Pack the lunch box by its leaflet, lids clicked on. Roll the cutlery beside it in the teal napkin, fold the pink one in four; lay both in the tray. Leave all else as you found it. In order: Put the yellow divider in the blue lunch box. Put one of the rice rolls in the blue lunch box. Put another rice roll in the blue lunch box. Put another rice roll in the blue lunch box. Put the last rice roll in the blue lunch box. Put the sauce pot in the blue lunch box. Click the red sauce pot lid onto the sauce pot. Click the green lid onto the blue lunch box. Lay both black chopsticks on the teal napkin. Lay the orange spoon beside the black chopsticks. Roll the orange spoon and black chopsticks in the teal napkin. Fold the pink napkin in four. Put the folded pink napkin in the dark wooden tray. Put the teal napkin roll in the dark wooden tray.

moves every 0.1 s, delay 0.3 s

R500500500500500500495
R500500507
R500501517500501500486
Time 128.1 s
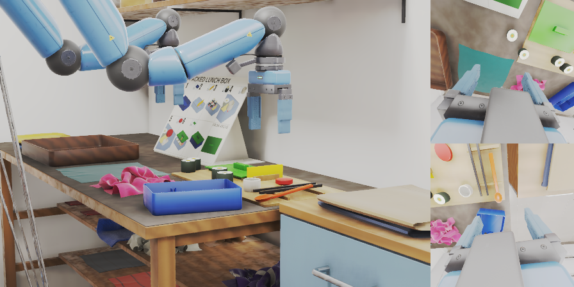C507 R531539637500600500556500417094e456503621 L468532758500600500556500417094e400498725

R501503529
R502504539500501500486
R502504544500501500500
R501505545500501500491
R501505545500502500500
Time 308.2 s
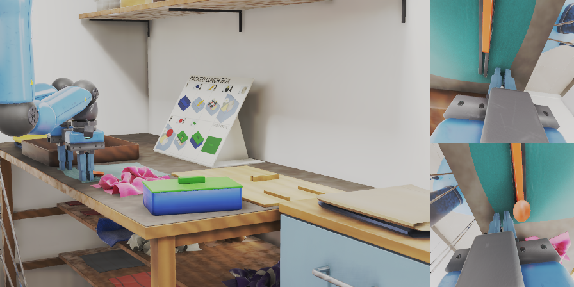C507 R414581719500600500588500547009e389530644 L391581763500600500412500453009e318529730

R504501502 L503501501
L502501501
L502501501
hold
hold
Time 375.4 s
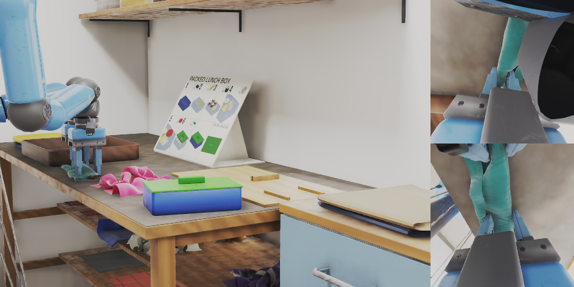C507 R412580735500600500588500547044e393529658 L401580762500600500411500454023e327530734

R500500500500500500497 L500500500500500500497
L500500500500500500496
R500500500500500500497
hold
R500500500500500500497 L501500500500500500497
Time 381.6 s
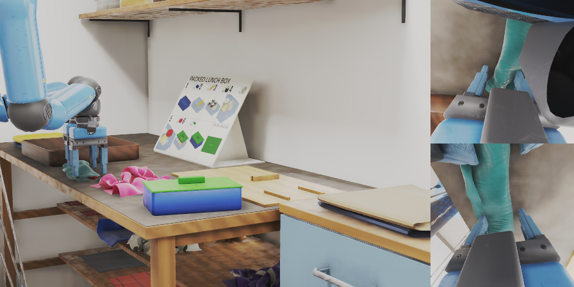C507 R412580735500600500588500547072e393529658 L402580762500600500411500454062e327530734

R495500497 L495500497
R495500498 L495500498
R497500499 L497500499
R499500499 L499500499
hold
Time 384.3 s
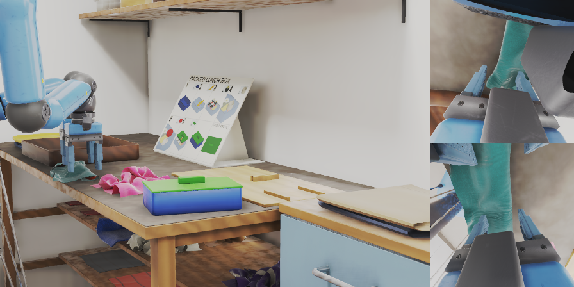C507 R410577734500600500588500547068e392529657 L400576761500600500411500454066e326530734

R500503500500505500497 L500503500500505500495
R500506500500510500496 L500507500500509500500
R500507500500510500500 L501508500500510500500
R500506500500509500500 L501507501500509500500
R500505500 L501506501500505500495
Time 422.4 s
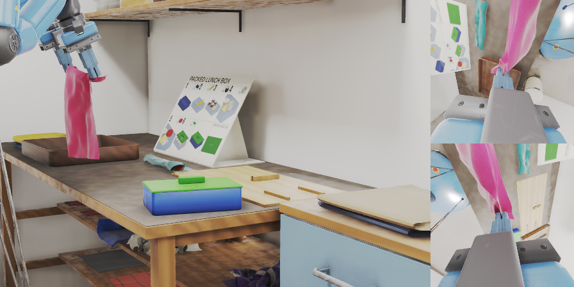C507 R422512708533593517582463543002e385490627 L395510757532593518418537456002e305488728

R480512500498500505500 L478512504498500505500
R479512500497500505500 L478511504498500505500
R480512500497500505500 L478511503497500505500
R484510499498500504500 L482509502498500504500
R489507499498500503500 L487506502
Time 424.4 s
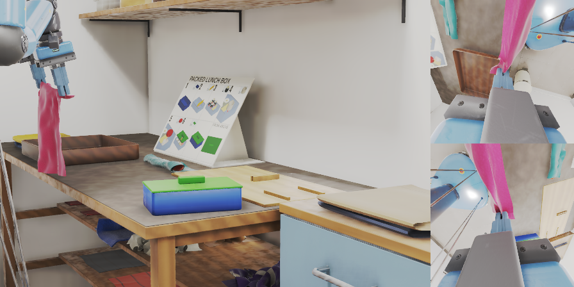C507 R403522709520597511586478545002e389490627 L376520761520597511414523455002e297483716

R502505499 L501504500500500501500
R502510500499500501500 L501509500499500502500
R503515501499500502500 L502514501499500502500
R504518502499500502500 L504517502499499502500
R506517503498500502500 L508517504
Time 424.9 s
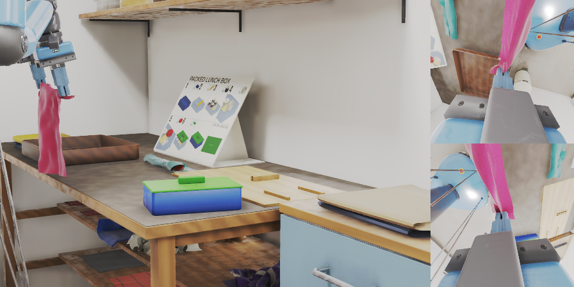C507 R403523709520597511586478545002e389490626 L376521761520598511414522455002e297483717

R509515504 L510515505499500501500
R512514506499500501500 L512514506499500502500
R513513506 L514513507
R514512507500500501500 L514512507500500501500
R513512506499500502500 L513512507500500501500
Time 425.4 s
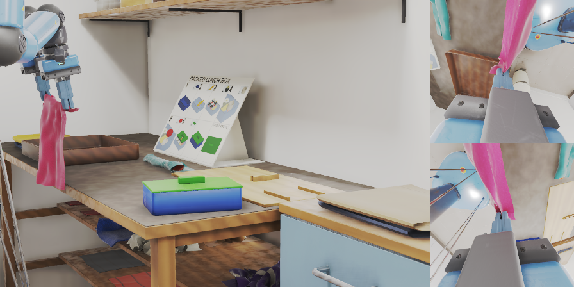C507 R406532710516598508587482546002e388490628 L379530762516598509413518454002e300485719

R513512506 L513512507499500501500
R513512506500500501500 L513512507499500501500
R513512506500500501500 L513512508499500501500
R512511506499500501500 L513513508500500501500
R512511506 L513513507500500501500
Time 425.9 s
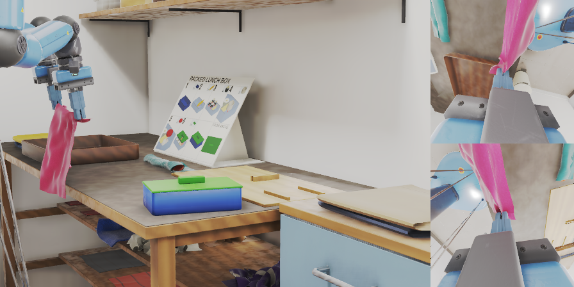C507 R413539714514599507587485546002e387491633 L386537765514599508413516454002e308488723

R513512507499500501500 L513512507499500502500
R512512507 L513512507
R512512506499500501500 L513512507
R512511506 L513512507500501501500
R513511506500500501500 L513512507
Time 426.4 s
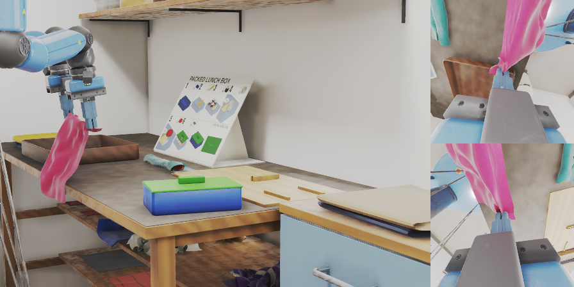C507 R419546718511599506588487546002e387491638 L394544769511599506412513453002e317490728

R513512506500500501500 L512512507499500501500
R512512506499500501500 L512512507499500501500
R512512506499500501500 L513512507499500502500
R512512506499500501500 L513513507
R512512507499500501500 L513513507500500501500
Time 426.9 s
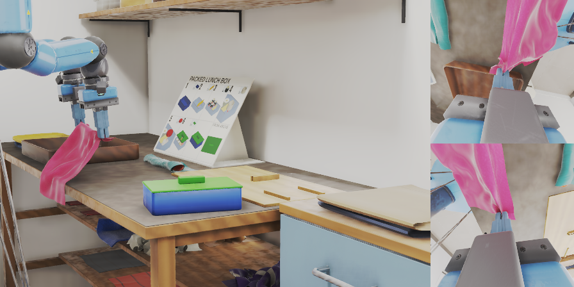C507 R426553721509599505588490546002e389492645 L401551773509599505412510454002e325491732

R512512506499500501500 L512512507500500501500
R512512506499500501500 L512512507499500501500
R513512506499500501500 L512513507499500501500
R513512506499500501500 L513513507499500502500
R512512506500500501500 L513512507
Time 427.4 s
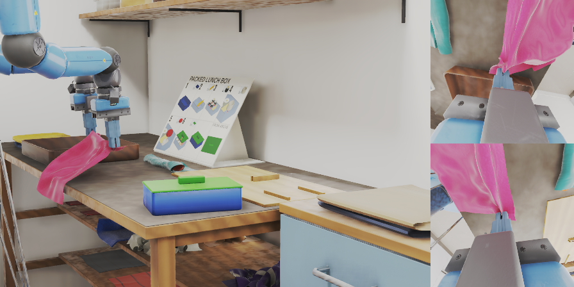C507 R433560725506600503588493547002e393491652 L408559777506600504412507454002e334492737

R512512506500500502500 L513512507500500501500
R512512506499500502500 L513512507499500501500
R513511506 L512512507499500502500
R512511506499500501500 L512512507
R511511506 L511511506500500501500
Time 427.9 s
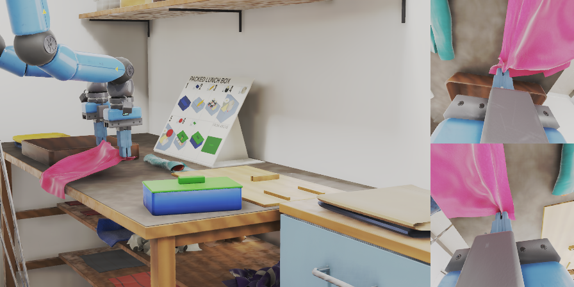C507 R440567728503600502588496547002e398490660 L415566781504600502412504454002e344490743

R510509505 L510509506
R509507504500500500500 L509508505
R508506503 L508507504499500501500
R507506504 L507506504
R507507504499500501500 L507506505
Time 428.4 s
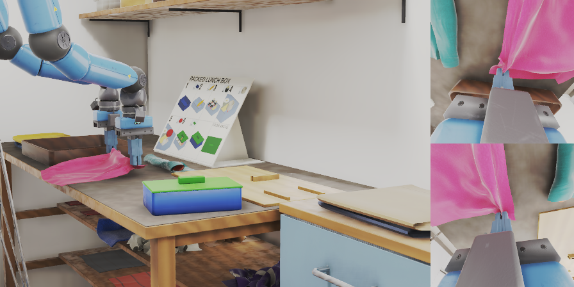C507 R446573732501600501588498547002e404487668 L422573784501600501411502454002e355487748

R507507504 L508506505
R508506504 L508506504
R508506503 L508506504
R507505503 L507506504
R505504502 L505504503500500501500
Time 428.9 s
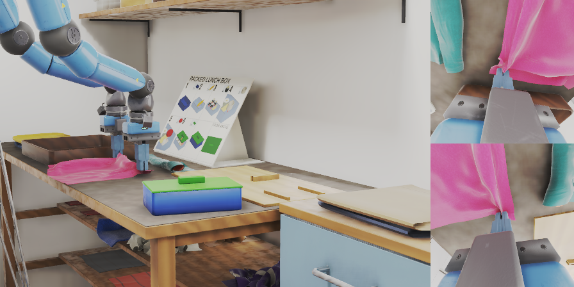C507 R451577734500600500588500547002e410484675 L427577787500600500411501453002e364483753

R503504501 L503503502
hold
hold
hold
hold
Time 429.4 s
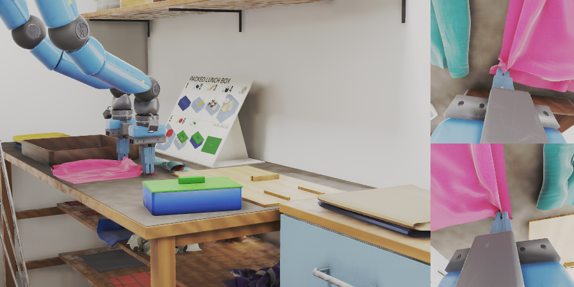C507 R454579736500600501588499547002e414482679 L430580789500600500411500453002e370480756

hold
R499502499499500501511 L500500500500500500512
hold
R499501499500500500500
hold
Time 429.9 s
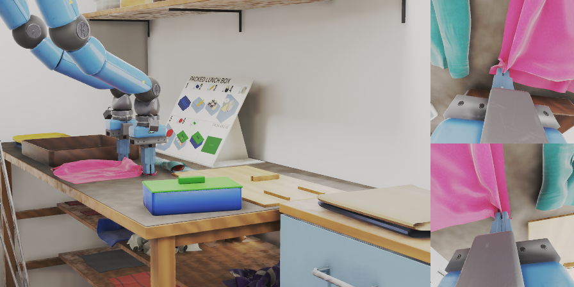C507 R454579736500600500588500547003e414482679 L430580788500600500411500453002e370480756

L500499500
hold
hold
hold
R501499501500500500512 L502500501500500500512
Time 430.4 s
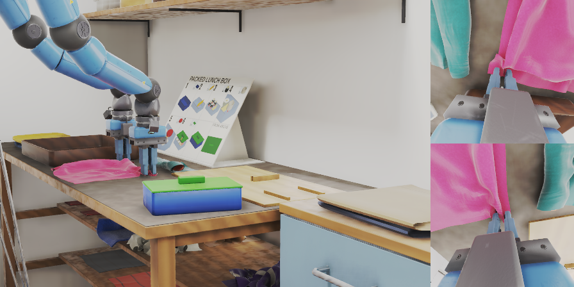C507 R454580736500600500588500547014e414482679 L430580789500600500411500453014e370480756

R503498502500500500524 L503500502500500500524
R505498502 L504499502
R505498503500500500532 L505497503500500500528
R505496503 L505495502
R504493502500500500511 L503492501500500500506
R501488501 L501487499
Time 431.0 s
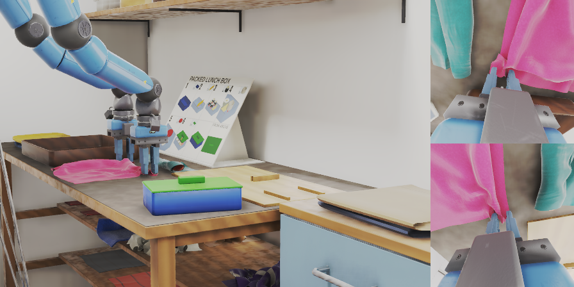C507 R455579736500600500588500547026e415481680 L431580789500600500411500453032e371479757

R497484501500500500508 L499483497500500500508
R494480503 L497480493
R491478504500500500510 L496478489500500500510
R489477506 L495478485
R486478507500500500510 L495478482500500500510
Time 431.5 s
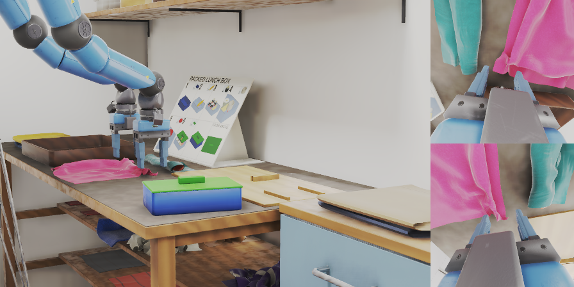C507 R457574738500600500588500547059e414482679 L433574790500600500411500453060e369480756

R485480509 L495480480
R486484508 L495484482
R492490505 L497491488
R497497502 L499497496
hold
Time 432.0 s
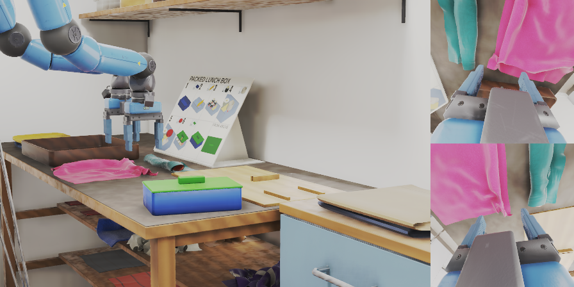C507 R450562741500600500588500547079e409484675 L430562781500600501412500453080e359486748

hold
hold
hold
R500497497500500500493 L500498505500500500489
R501495493500500500479 L500496511500500500469
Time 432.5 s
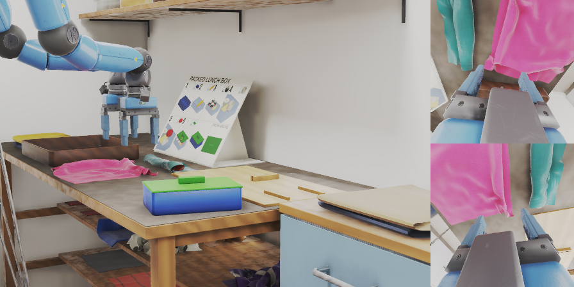C507 R448560743500600500588500547079e408485675 L429560778500600500412500453080e357487747

R502494489 L500493517
R502493487499500500476 L501492520500500500467
R502494489 L501493516
R501496492500500500500 L500495511
L500497506
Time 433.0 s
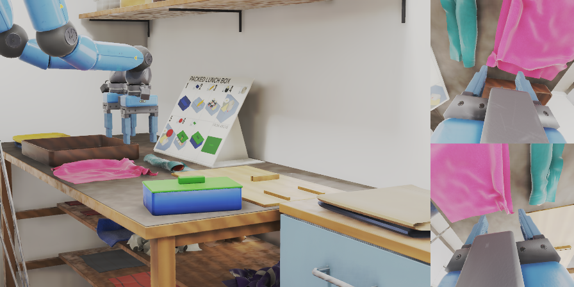C507 R448558740500600500588500547061e407486673 L429558783500600500412500453057e358486749

R500499499
R500499500
hold
L500501500
R500504500e500505500 L500505500e500505500
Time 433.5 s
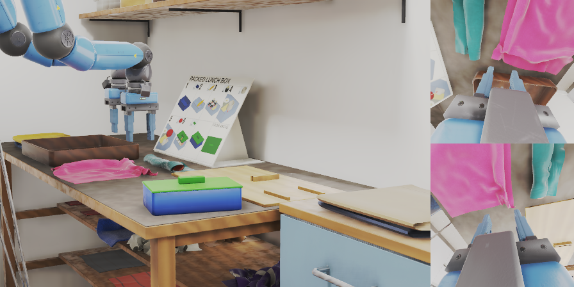C507 R449556736500600500588500547052e406487670 L430556788500600500411500453038e360485751

R500512500e500513500 L500512500e499513500
R500520500e500519500 L499519499e499519500
R500524500e500520501 L500524500e500520500
R500524500e500520501 L500525500e501520501
R500521500e500520500 L500521500e500520500
R500519500e500520500 L500519500e500520500
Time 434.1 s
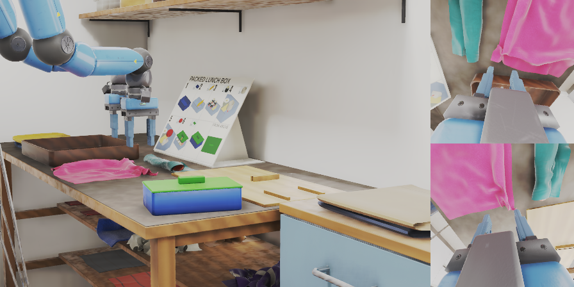C507 R449563736500600500588500547052e406494670 L430563788500600500411500453038e360492751

R499519500e500520500 L500519500e500520500
R499516500e500520500 L500516500e499521500
R500509500e500516499 L500509500e498517499
hold
hold
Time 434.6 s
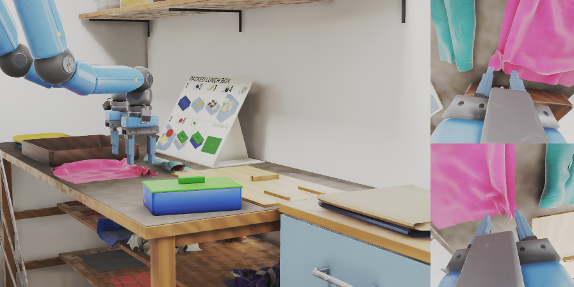C507 R449574736500600500588500547052e406503670 L430574788500600500411500453038e360501751

hold
hold
R500501500
R500504500 L500504500
R500508500 L499508499
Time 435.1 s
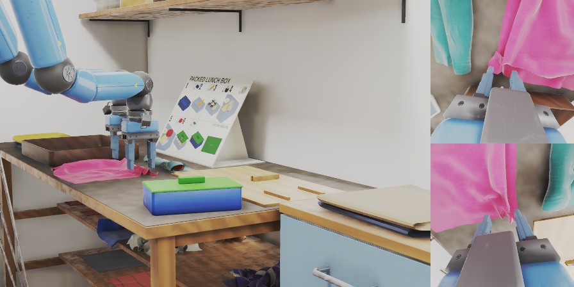C507 R449576736500600500588500547052e406507670 L430576788500600500411500453038e360505751

R500509500 L499509499
R500508500 L499508500
R500507500 L500507500
R500506500500500500505 L500506500500500500504
R501503500 L500503502
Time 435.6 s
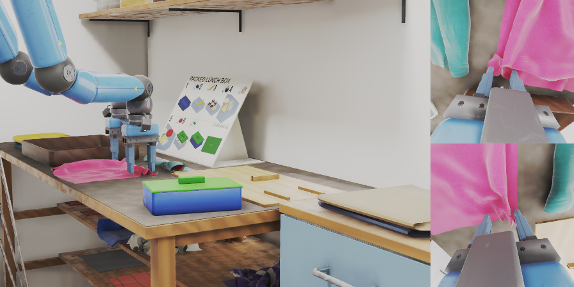C507 R449579736500600500588500547052e406506671 L430579788500600500411500453038e360505751

R502501500500500500510 L499501504500500500508
R503501500 L500501505
R504501500500500500515 L500501505500500500504
R504501500 L500501505
R503501500500500500505 L500501505500500500504
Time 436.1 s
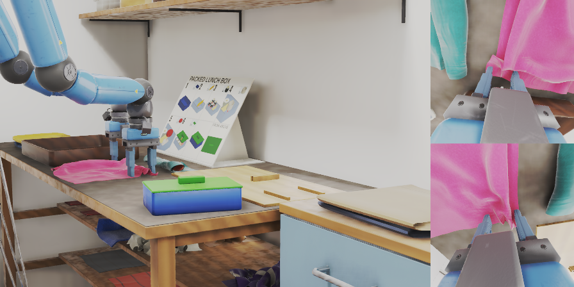C507 R449581736500600500588500547052e407506671 L429581789500600500411500454046e361505752

R503501500 L500501506
R504501500500500500505 L500501506500500500504
R504501500 L500501506
R504501500500500500505 L500501505500500500503
R504501500 L500501505
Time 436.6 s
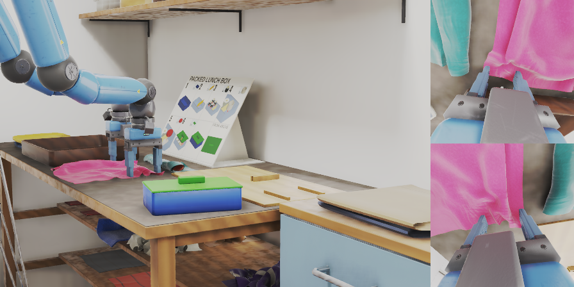C507 R451581737500600500588500547071e407506672 L429581791500600500411500453054e362504753

R504501500500500500506 L499501505500500500504
R504501500 L500501505
R503501500500500500505 L500501505500500500504
R503501500 L500501506
R503501500 L500501506
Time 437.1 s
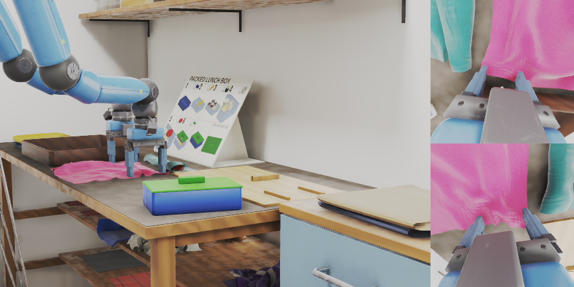C507 R453581737500600500588500547087e408505672 L429581794500600500412500453065e362504754

R503501500
hold
hold
hold
R500499500 L500499501
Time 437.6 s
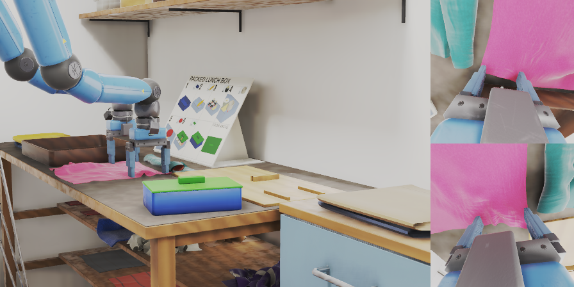C507 R454581737500600501588500547092e409505673 L429581796500600500412500453069e363503756

R500497500 L500497501
R500494500 L500494500
R500491500500501500494 L499491498500499500496
R500485500500503500500 L496485494500496500500
R499480502500505500487 L494479491500493500491
R499479504500507500500 L491479487500491500500
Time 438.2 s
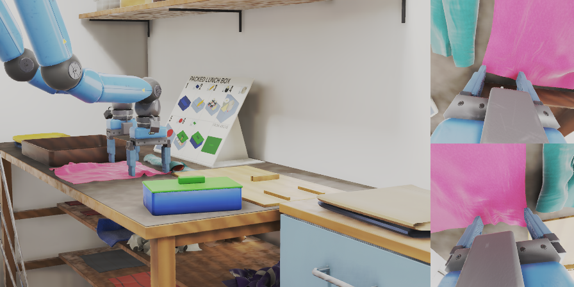C507 R455580737500600500588500547092e409505673 L429580796500600500412500453069e363503755

R499480506500508500493 L490481486500490500500
R499484507499511500500 L488485485500487501500
R499489508499515500497 L487489483500484501500
R499492508500516500500 L487492482500483500500
R499493509500516500496 L486493482500483500497
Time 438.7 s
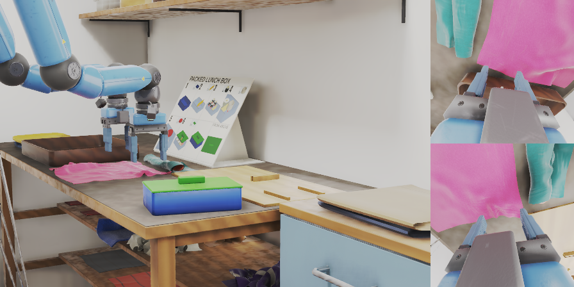C507 R454569739500600500594500535076e409505673 L425569790500600500420500440060e355507749

R499492510500516500500 L485493481500483500500
R499493510500515500497 L485493480500483500500
R498494510500515500500 L486493481499483500500
R498493510500516500496 L486494481499483500500
R498494510500516500500 L486494481500483500500
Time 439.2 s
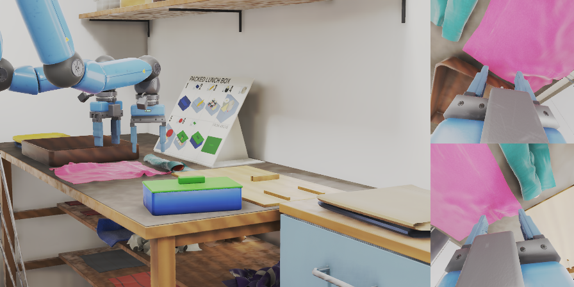C507 R454565743500600500600500508069e410504676 L418565781500600501441500419060e347510744

R498495510500516500500 L486494481500483500500
R498495511501516500500 L486495481500484500500
R497496511501516500496 L487497480499484501497
R496497512500516500500 L488499480499484501500
R496497513500517500500 L489500480500485500500
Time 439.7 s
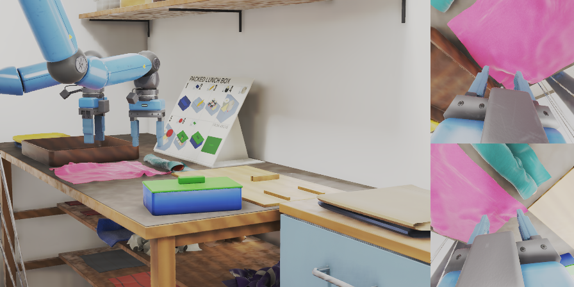C507 R453562749500600500597500478062e411502681 L410561771500600500471501404057e337511738

R496498513500517500500 L490501480500485500500
R495499513500517500500 L490502480500485500500
R495499514500517500500 L490502480500485500500
R495499513500517500496 L490502479499485500500
R495499514500516500500 L490501479499485500500
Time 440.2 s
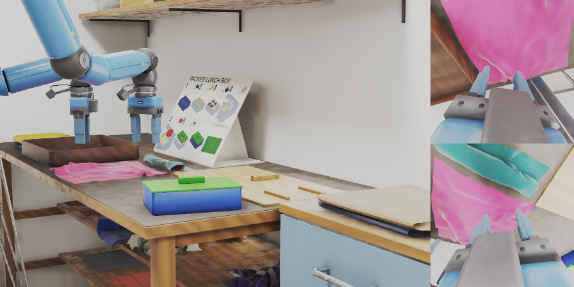C507 R451560756500600500585500448058e412499686 L403560760500600500501500400054e328512734

R495500514500516500495 L491501479500485500500
R495499514501517500500 L491502480500485500500
R495500513501517500500 L490502481500486500500
R496500510500513500500 L492501484500489500500
R497499506500508500500 L495501489499492500500
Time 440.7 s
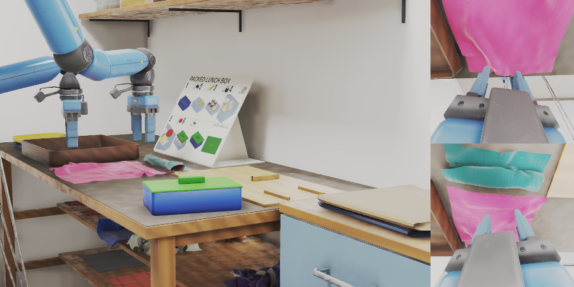C507 R448560764500600500562500421053e413494693 L398561747500600501532501405054e319511733

R499499503500504500500 L497501495499496500500
R499500501
L501500499500500500500
R500500500
L500499500
